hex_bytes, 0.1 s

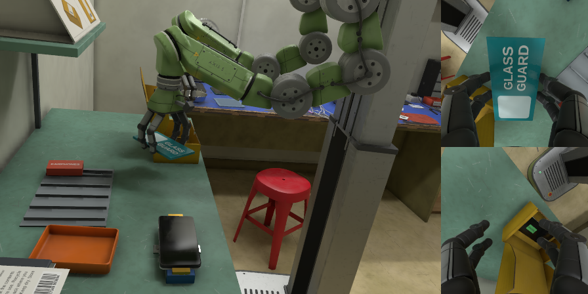R -111 368 1283, -3 98 -19, 83 -8 -56, 84, tips 19 -50 146, 18 50 147, -18 49 147, -18 -50 147. L -99 387 925, 0 100 -1, -70 -1 -72, 76, tips 19 47 146, 18 -46 146, -18 -46 146, -18 46 147. Base. Camera 1336, 5 38 92, 99 -13 0

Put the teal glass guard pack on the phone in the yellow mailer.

8038027FE8008008005518008008008008008008008008008008008008796F08038007FE92D834800800800800800800800800800800800800800800800
